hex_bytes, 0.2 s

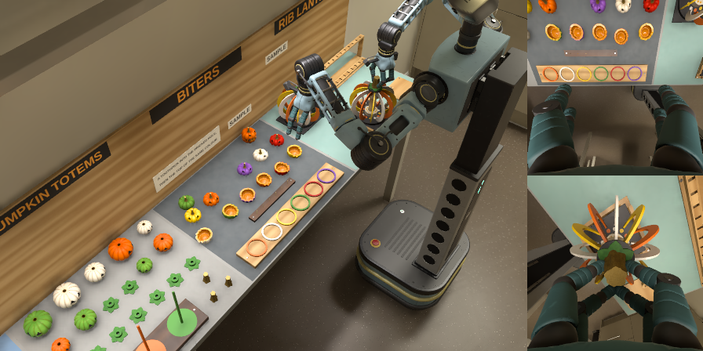R 443 1330 1665, 1 100 1, -36 -1 93, 22, tips 19 -18 131, 19 20 131, -19 6 126, -19 -6 127. L 118 1174 1262, 0 100 0, 64 0 76, 112, tips 19 66 131, 19 -66 131, -19 -66 131, -19 66 131. Base. Camera 1514, -1 75 66, 100 2 0

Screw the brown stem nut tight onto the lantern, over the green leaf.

800800800800800800BD68017CC8028008358028008338078007CC808800800800800800800000800800800800800800800800800800800800800800800
